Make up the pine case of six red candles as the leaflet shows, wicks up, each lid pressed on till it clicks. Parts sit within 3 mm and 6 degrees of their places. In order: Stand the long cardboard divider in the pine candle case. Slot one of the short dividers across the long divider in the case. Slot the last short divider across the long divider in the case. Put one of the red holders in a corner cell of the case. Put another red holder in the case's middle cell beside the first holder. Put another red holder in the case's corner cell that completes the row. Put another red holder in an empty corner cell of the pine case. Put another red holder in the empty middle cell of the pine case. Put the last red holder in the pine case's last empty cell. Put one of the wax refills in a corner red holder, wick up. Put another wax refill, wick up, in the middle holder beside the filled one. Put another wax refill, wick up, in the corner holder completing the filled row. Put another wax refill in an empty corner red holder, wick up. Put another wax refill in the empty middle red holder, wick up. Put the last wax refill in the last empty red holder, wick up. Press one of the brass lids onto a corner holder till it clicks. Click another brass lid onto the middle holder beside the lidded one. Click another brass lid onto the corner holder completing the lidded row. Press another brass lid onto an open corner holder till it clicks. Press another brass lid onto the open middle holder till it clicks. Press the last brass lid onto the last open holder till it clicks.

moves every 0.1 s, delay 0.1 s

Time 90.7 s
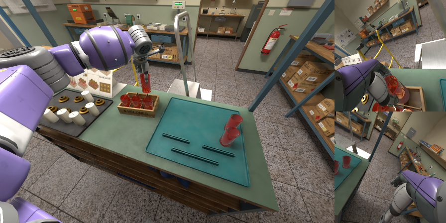C545 R625548248500600500555500583096t515488623i521606624m504606625r487607622e605533161 L467574387500600500540500408046t515485624i524424625m506424625r490457556e420530312

L450502511500489500500e485497492
L460503509500490500500
L473507506500493501500
L485506503501496501500
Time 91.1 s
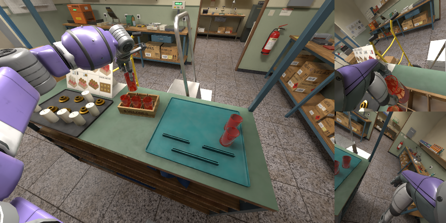C545 R625548248500600500555500583096t515488623i521606624m504606625r487607622e605533161 L446575391501600499555499417046t515485624i524424625m506424625r490457556e414530309

L493503501
Lt503478496
hold
hold
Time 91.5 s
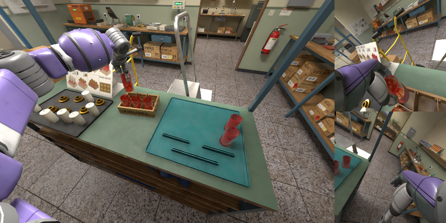C545 R625548248500600500555500583096t515488623i521606624m504606625r487607622e605533161 L442577392500600500558500419046t515485624i524424625m506424625r490457556e413531308

hold
L500510500
L500521500
L499532500
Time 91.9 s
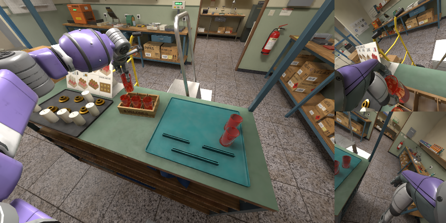C545 R625549248500600500555500583096t515488623i521606624m504606625r487607622e605533161 L442580392500600500558500418046t516485624i524424625m506424625r490457556e413532308

L500538501
L500539500
L500535500t500477496m500510498e503511500
L500525500e502506500
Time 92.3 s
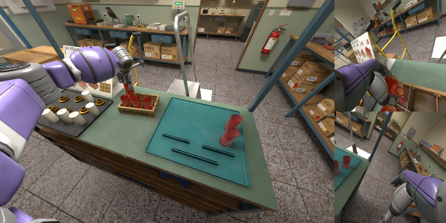C545 R625548248500600500555500583096t515488623i521606624m504606625r487607622e605533161 L441596392500600500558500418046t516485624i524424625m506424625r490457556e415538308

L500517499
L500508500
L500504500
hold
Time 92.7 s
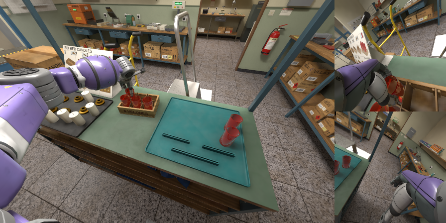C545 R625548248500600500555500583096t515488623i521606624m504606625r487607622e605533161 L441602392500600500558500419046t514485624i524424625m507424625r490457556e415540308

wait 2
Lt501489499i499506500m500506499
Lt500499500i500500501m500501500
Lt500501500i500499500m500499500
Lt500501500i500498500m500498500
Lt500502500i500498499m500498500
Lt500502500i500497500m500497500
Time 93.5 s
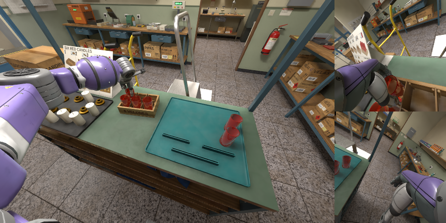C545 R625548248500600500555500583096t515488623i521606624m504606625r487607622e605533161 L441602392500600500558500418051t514487624i525421626m507422626r490457556e415540308

Lt500508500i500492500m500492500r500501504
Li499491500m500491500r500502506
Lt501505500r500503507
Lr500501505
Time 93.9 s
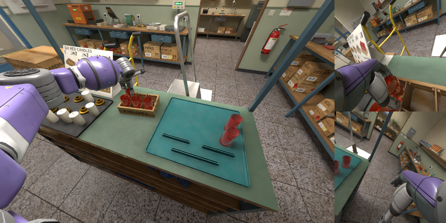C545 R625548248500600500555500583096t515488623i521606624m504606625r487607622e605533161 L441602392500600500558500418066t514494625i524413625m507414626r490459560e415540308

Lr500500504
Lr500500503
L500494500
L500484500
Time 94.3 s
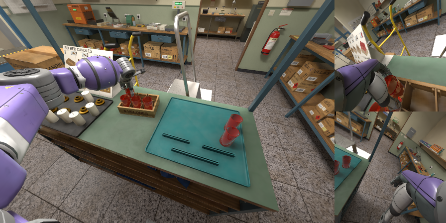C545 R625548248500600500555500583096t515488623i521606624m504606625r487607622e605533161 L441602392500600500558500418068t515495624i524412625m507412626r490460566e415540308

L505473498500501499500
L513467492500504499500
L525472485500507500500
L537487479500510501500e499493500
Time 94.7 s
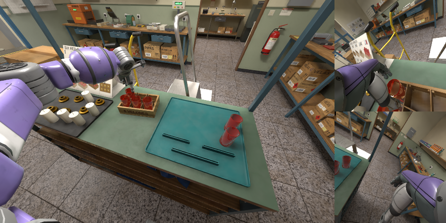C545 R625548248500600500555500583096t515488623i521606624m504606625r487607622e605533161 L447589389501600501553500415068t515495624i524412625m507412626r490460566e413536308

L545498475499512500500
L547501474499512500500
L547502473499512500500
L547501473500513500500
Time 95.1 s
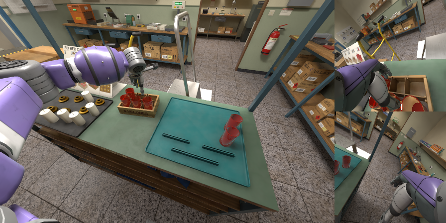C545 R625548248500600500555500583096t515488623i521606624m504606625r487607622e605533161 L468589377500600500537500407068t515495624i524412625m507412626r490460566e415536309

L546501474500513500500e512500506
L548501473499513499500e516499508
L547501474499512500500e520500509
L546502474499512500500e521502509
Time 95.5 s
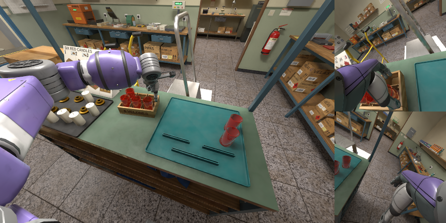C545 R625548248500600500555500583096t515488623i521606624m504606625r487607622e605533161 L485589367501600500521500402068t515495624i524412625m507412626r490460566e419536311

L548501473500513500500e523503509
L547502473500513500500e525503508
L547501473500513500500e528502508
L546501474500512500500e529502507
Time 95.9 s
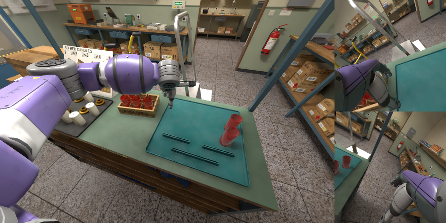C545 R625548248500600500555500583096t515488623i521606624m504606625r487607622e605534161 L506590355500600500501500400068t515495624i524412625m507412626r490460566e430537315

L546501474499512499500e531503506
L547501473499513499500e533503505
L548502473500513500500e535503504
L546501474500513500500e536502502
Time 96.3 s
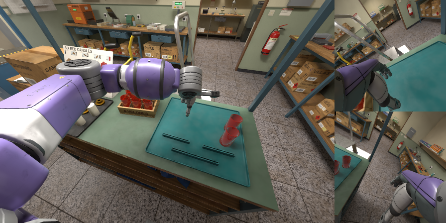C545 R625548248500600500555500583096t515488623i521606624m504606625r487607622e605533161 L529590342500600500481500402068t515495624i524412625m507412626r490460566e447538318

L548500473500513500500e537502500
L547501473500512500500e537502498
L546501474500512499500e537502496
L547501473500513499500e537501494
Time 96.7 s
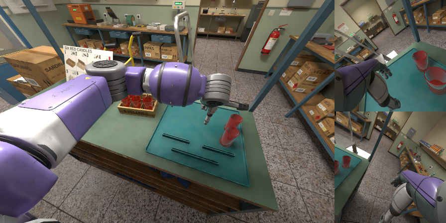C545 R625548248500600500555500583096t515488623i521606624m504606625r487607622e605533161 L547591332500600500465500406068t515495624i524412625m507412626r490460566e460539318

L546501474500513500500e537501492
L542501476500511500500e534501491
L535503480500510499500e528503491
L522507487500506499500e517504493
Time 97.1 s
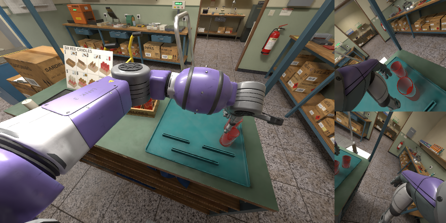C545 R625548248500600500555500583096t515488623i521606624m504606625r487607622e605533161 L566591321500600499448499415068t515495624i524412625m507412626r490460566e476539315

L512507493500503499500
L505504497
L501502500
hold
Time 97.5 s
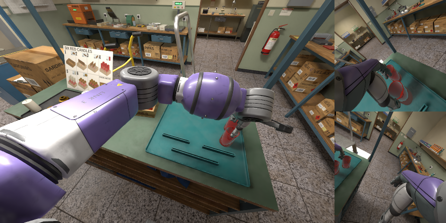C545 R625549248500600500555500583096t515488623i521606624m504606625r487607622e605533161 L571594318500600500445500417068t515495624i524412625m507412626r490460566e482541312

hold
hold
L500507500501501500500
L500513500
L500518500500500501500
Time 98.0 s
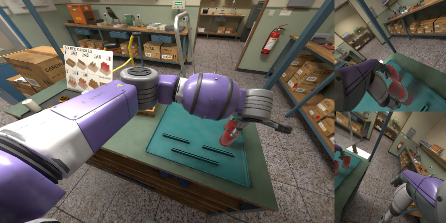C545 R625549248500600500555500583096t515488623i521606624m504606625r487607622e605533161 L571595319501600500444500417068t515495624i524412625m507412626r490460566e482541312

L501518500
L500515499
L500510500
L500505500
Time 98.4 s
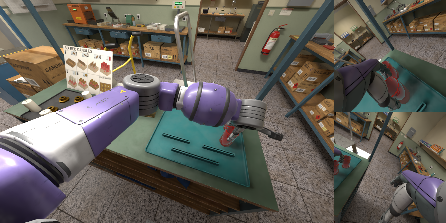C545 R625549248500600500555500583096t515488623i521606624m504606625r487607622e605533161 L571602318500600500444500417068t515495624i524412625m507412626r490460566e482545311

L500502500
L500501500
hold
hold
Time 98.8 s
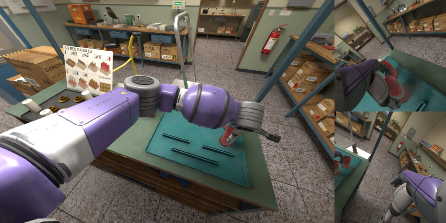C545 R625549248500600500555500583096t515488623i521606624m504606625r487607622e605533161 L571603318500600500444500417068t515495624i524412625m507412626r490460566e482546311

hold
Lt500495500i500505500m500505500
hold
Li500505500m500505500
Lt500496500i500505500m500505500
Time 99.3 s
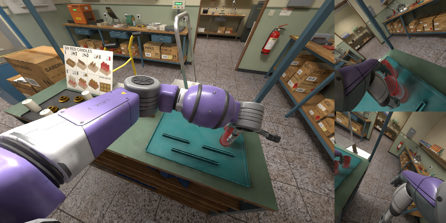C545 R625549248500600500555500583096t515488623i521606624m504606625r487607622e605533161 L571604318500600500444500417060t515491624i524416625m507416626r490460566e482546311

Lt500496500i500505500m500505500
Lt500496500i500505500m500505500
Lt500496500i500505500m500506500
Lt500496500i500505500m500506500
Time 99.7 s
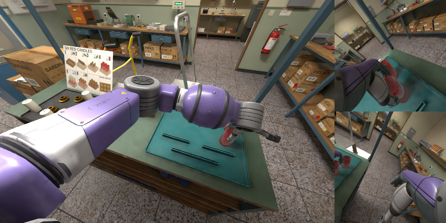C545 R625549248500600500555500583096t515488623i521606624m504606625r487607622e605533161 L571604318500600500444500417051t515487624i524421625m507421626r490460566e482546311

Lt500501500i500505500m500500499
Lt500495500i500501500m500502499
Lt500485498i500504499m499506498r500500498
Lt501477496i499507498m499510497r500500497
